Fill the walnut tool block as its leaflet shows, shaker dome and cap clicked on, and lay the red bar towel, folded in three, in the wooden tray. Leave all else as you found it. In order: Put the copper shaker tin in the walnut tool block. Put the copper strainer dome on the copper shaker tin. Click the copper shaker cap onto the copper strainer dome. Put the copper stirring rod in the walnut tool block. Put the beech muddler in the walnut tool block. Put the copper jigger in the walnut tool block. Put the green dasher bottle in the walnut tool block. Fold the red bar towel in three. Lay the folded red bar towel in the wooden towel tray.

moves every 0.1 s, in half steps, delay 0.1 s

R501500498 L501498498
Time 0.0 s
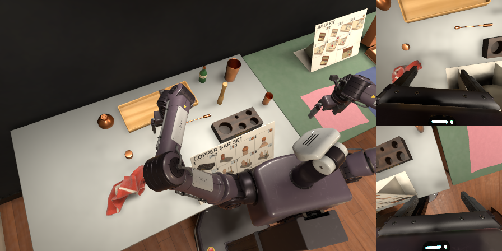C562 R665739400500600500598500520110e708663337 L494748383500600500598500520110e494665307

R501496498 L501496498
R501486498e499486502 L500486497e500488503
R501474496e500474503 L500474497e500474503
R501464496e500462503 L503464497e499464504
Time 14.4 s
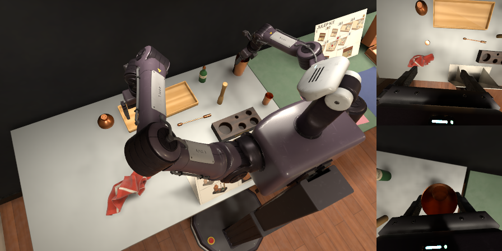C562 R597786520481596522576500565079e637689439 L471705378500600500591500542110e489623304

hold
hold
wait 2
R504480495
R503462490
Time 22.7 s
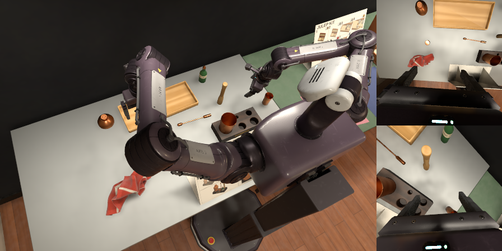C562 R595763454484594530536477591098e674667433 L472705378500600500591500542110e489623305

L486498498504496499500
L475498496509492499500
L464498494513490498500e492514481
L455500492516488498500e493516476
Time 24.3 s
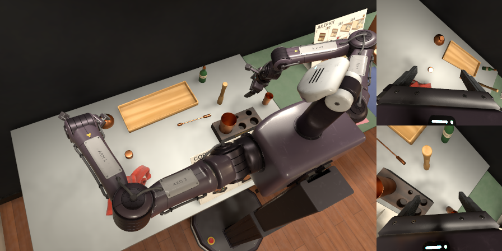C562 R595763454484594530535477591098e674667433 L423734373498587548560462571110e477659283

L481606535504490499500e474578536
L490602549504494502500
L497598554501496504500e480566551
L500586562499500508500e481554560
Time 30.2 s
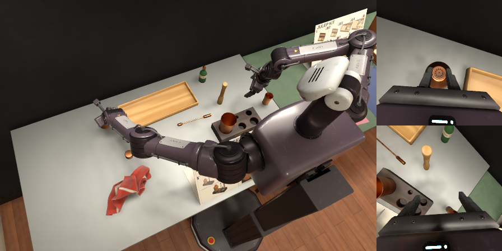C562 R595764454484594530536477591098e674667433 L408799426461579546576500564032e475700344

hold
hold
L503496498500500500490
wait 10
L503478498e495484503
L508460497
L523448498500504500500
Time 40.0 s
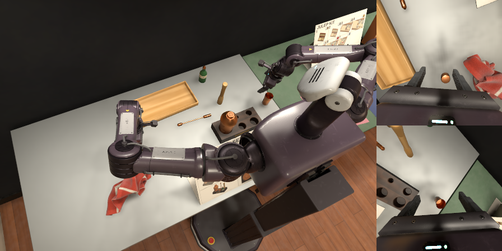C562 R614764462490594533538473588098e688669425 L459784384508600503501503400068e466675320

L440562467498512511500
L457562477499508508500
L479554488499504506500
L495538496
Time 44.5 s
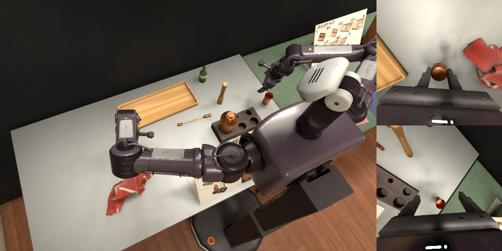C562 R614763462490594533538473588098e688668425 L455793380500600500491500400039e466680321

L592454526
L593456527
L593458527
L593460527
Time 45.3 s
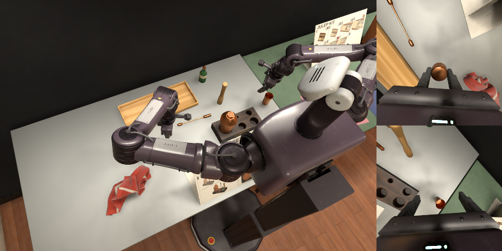C562 R614764462490594533538473588098e688668425 L495775393500600500492500400039e467675332

L595464526e520488569
L595464526e530486577
L596464525e539468583
L595462523e549448583
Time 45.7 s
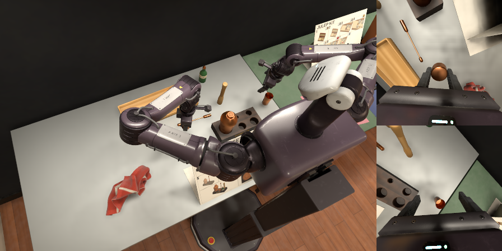C562 R614764462490594533538473588098e688668425 L516767399500600500491500400039e472672347

L595462523e557446580
L594464522e558464572
L592466523e565462567
L593468525e571470565
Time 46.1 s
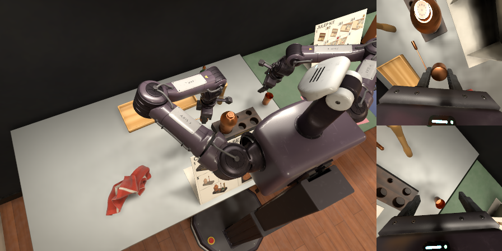C562 R614764462490594533538473588098e688668425 L537759405499600500491500400039e483662364

L596470525e573482561
L595478523e575482554
L584496522e574480546
L568516516e565500540
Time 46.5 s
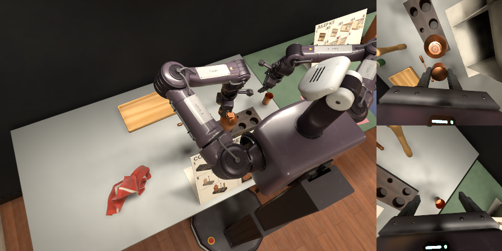C562 R614764462490594533538473588098e688668425 L558753411499600500492500400039e499655377

L540528508
R498498497 L513530501
L498520497
hold
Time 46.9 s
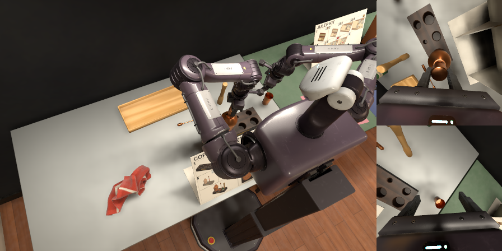C562 R615764462490594533538473588098e688668425 L568758414500600500491500400039e509657383

hold
L502498496
hold
hold
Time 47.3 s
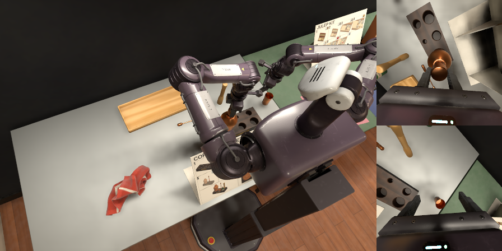C562 R614764462490594533538473588098e688668425 L568759414500600500492500400039e509658383

hold
L495500496
L497500495
hold
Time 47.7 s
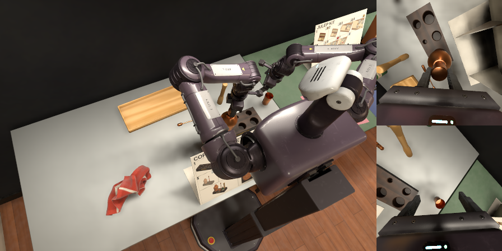C562 R614764462490594533538473588098e688668425 L568759414500600500492500400039e508658383

hold
L499506496
L499516496
L499520496
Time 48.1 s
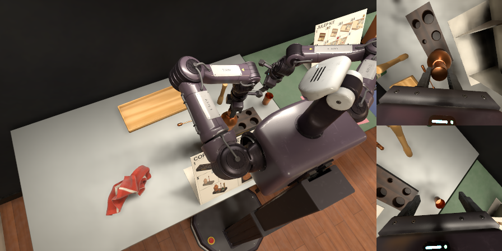C562 R614764462490594533538473588098e688668425 L568760413500600500491500400039e508658383

L499520498
L498518497
L499516496500500500511
hold
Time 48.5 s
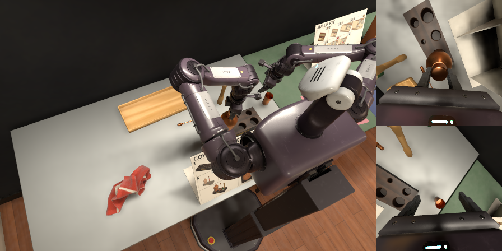C562 R614764462490594533538473588098e688668425 L568765413500600500492500400039e509661384

L500502497
hold
L498498497
L498486497
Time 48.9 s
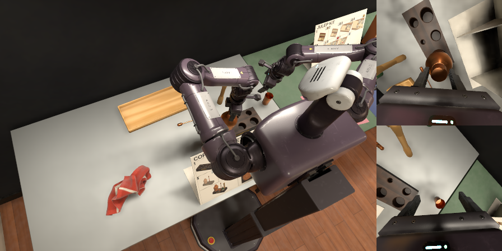C562 R614764462490594533538473588098e688668425 L568766413500600500492500400050e509662385

L499476498
L500472497
L499474496
L499484496
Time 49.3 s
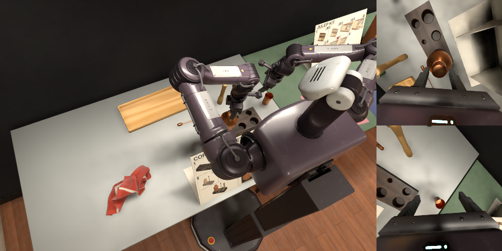C562 R614764462490594533538473588098e688668425 L568761413500600500491500400050e509660384

hold
hold
L499498498500500500464
hold
hold
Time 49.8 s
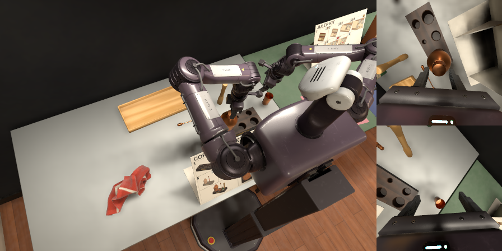C562 R614764462490594533538473588098e688668425 L568760413500600500492500400050e508659384

hold
hold
hold
L498500497
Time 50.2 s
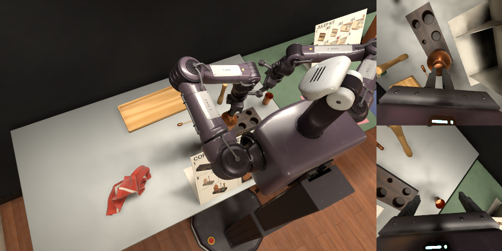C562 R614764462490594533538473588098e688668425 L568760413500600500491500400014e508659384

L498506497
L499512496
L500516497
L500518497
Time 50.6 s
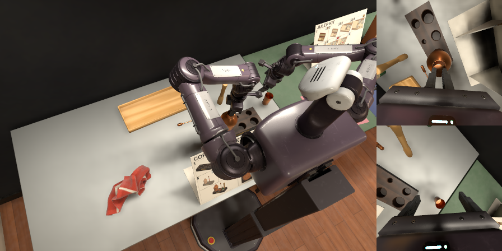C562 R614764462490594533538473588098e688668425 L568761413500600500492500400014e508660384

L499524496e506512505
L498530497e506512505
hold
L498530497
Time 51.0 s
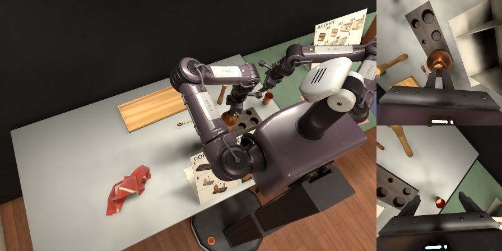C562 R614763462490594533538473588098e688668425 L568761413500600500492500400014e509659384

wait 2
L499520496
L499512496
L499502496
L499496496500500500536
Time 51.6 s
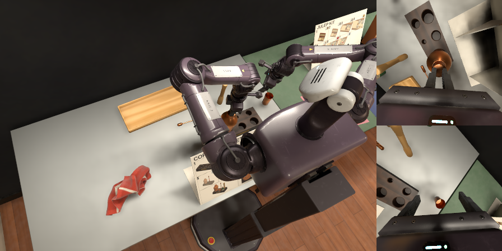C562 R614764462490594533538473588098e687668425 L568761413500600500492500400014e509659384

L499494496
hold
hold
hold
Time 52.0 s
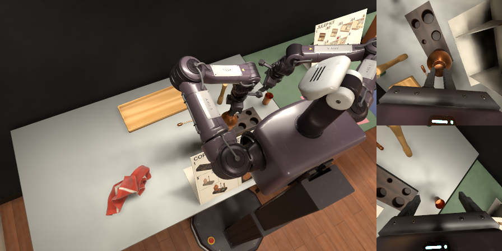C562 R614764462490594533538473588098e688668425 L568761413499600499492499400026e509659384

hold
L499500498
L499508498
L499516496
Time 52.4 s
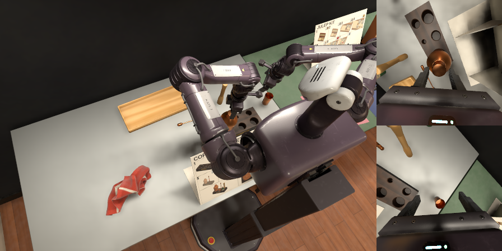C562 R614764462490594533538473588098e688668425 L568761413500600500492500400050e509659384

L499518496
L498518497
L498512497
hold
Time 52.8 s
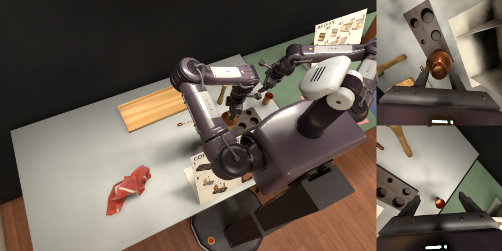C562 R614764462490594533538473588098e688668425 L568765413500600500492499400050e509661385

hold
L500498497502500499483
hold
L498498497500500500500
hold
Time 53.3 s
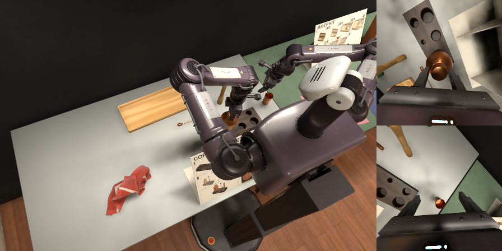C562 R614764462490594533538473588098e688668425 L568765413500600500492500400050e509661385

hold
hold
hold
L499494496
L499488496500500500490
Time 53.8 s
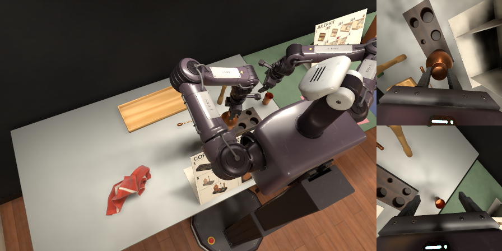C562 R614764462490594533538473588098e688668425 L568765413500600500492500400039e509661385

L499484498
L499484498
L499488496
hold
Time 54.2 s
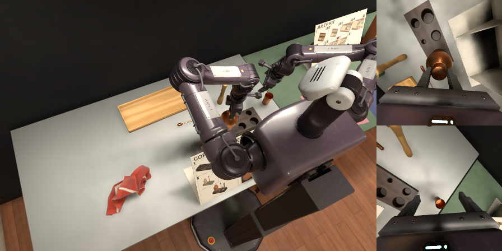C562 R614764462490594533538473588098e688668425 L568762413500600500492500400039e509660384

hold
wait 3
L499502498
L499508498
L499512496
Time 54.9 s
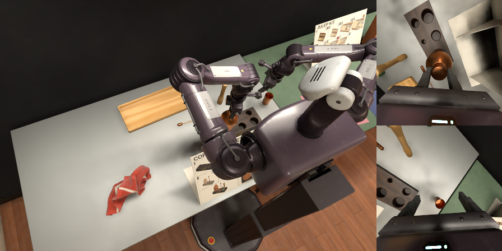C562 R614764462490594533538473588098e688668425 L568763413500600499492499400039e509660384

L499512496500500500513
L498506497
hold
hold
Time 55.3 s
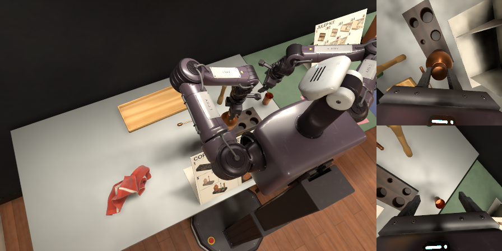C562 R614764462490594533538473588098e688668425 L568765413500600499492499400039e509662385

hold
hold
hold
L500486497
L496470498502500499500
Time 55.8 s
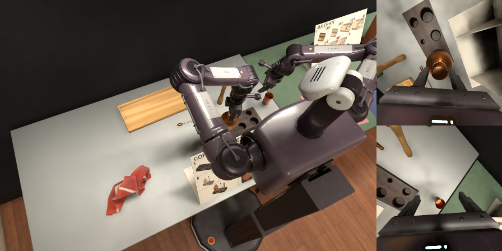C562 R614764462490594533538473588098e688668425 L568765413500600499492499400052e509662385

L484456502501498494500e477476482
L470452506501494487500e454472466
L446468517504488478500e424494448
L423494523505486472493
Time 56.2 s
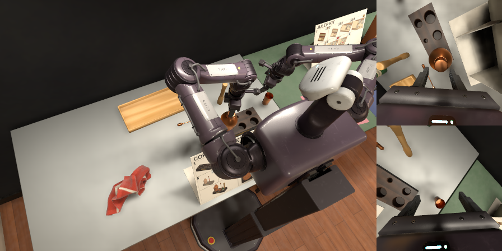C562 R615764462490594533538473588098e688668425 L565757415504600500494500400052e503657380

L415520521504484470500
L419536521504484470489
L427548518505484469500
L434554515505484469496
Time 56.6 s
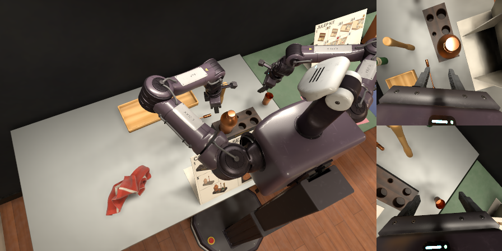C562 R614764462490594533538473589098e688668425 L548760420526597505506503400041e484663365

L438562512504484470500
L442566514506484471500e476552463
L447572515506482471500
L454576515505482469500
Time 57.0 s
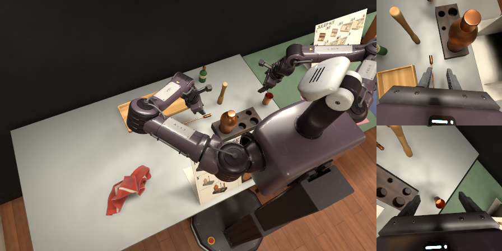C562 R614764462490594533538473588098e688668425 L534773424546588512519504402037e475675354

L462580512504484470500
L471580511505486472500
L481578508505488477500
L489572505504490485500
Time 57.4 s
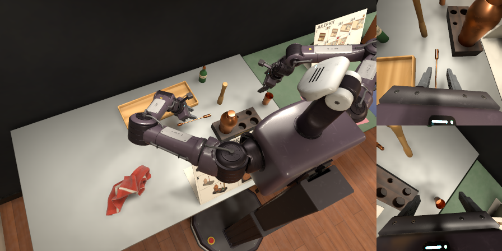C562 R614764462490594533538473588098e688668425 L525791427563575521531501405037e475690351

L497554502503494493500
L502536499
L502518499
hold
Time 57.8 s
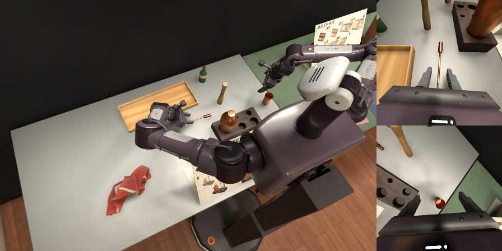C562 R614764462490594533538473588098e688668425 L523804428567570526535500407037e479701352

L499498498500500500500
hold
hold
L502506499
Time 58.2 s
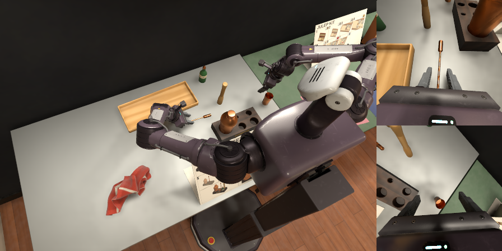C562 R614764462490594533538473588098e688668425 L523805428567570526535500406037e479701352

L502516499
L503522498
L503520498
L502512499
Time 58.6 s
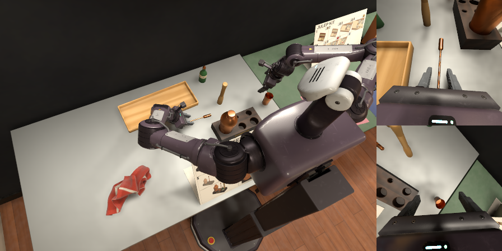C562 R614764462490594533538473588098e688668425 L523808428567570525535500406037e481703353

hold
hold
L500500497500500500463
hold
hold
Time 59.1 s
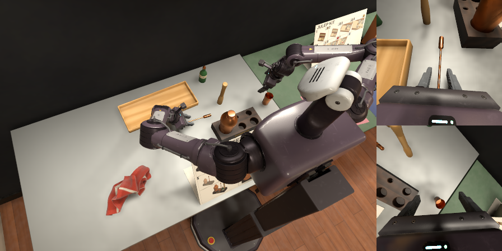C562 R614764462490594533538473588098e688668425 L524809429567570525535500406037e482704354

hold
hold
hold
hold
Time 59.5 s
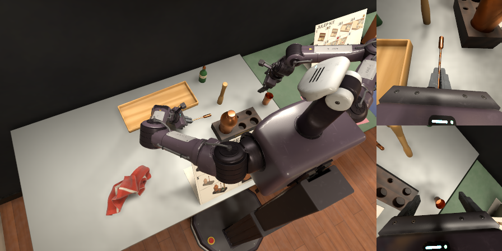C562 R614764462490594533538473588098e688668425 L523809429567570526535500406005e482704354

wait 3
L500482497
L502462499
L502440506506504501500e482460498
L504426509508510501500
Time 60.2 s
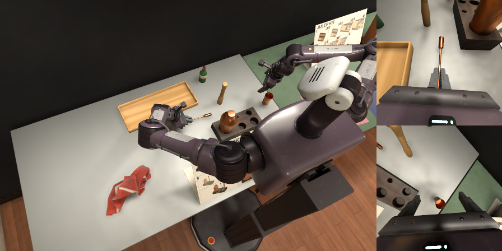C562 R614764462490594533538473588098e688668425 L524806429567570525536500407005e480702353

L506424515514518502500
L511428519521526502500
L513438522524530503500
L518444522524530503500
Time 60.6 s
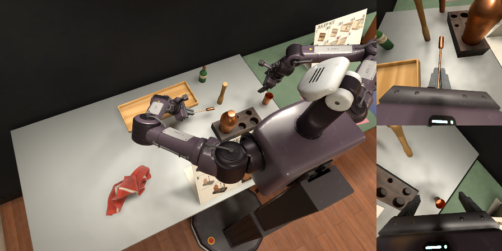C562 R614764462490594533538473588098e688668425 L525790432569568524523511403005e477692353

L522452521524528503500
L524456520525528504500
L523460518525530504500
L524462517524530503500
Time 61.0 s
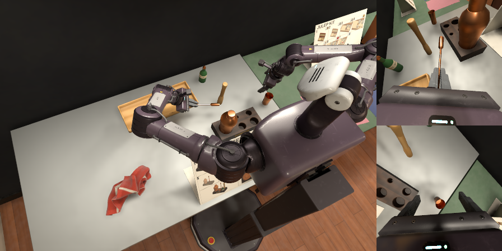C562 R614764462490594533538473588098e688668425 L529780437572566521501529404005e478686357

L524464517524528503500
L524466517525528504500
L526468516525528504500
L525470514524528503500
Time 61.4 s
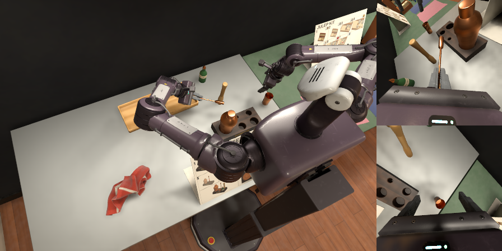C562 R614764462490594533538473588098e688668425 L535772442574565517479546414005e480682362

L525470514524528503500
L525470514524530503500
L524472513523530505500
L525474511523528505500
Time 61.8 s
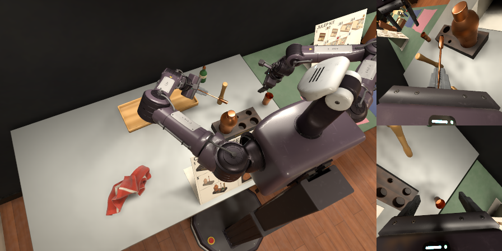C562 R614764462490594533538473588098e688668425 L540766446576564512460560431005e484678367

L527474510524528503500
L527476508524528503500
L526478509524528503500
L527480508524528503500
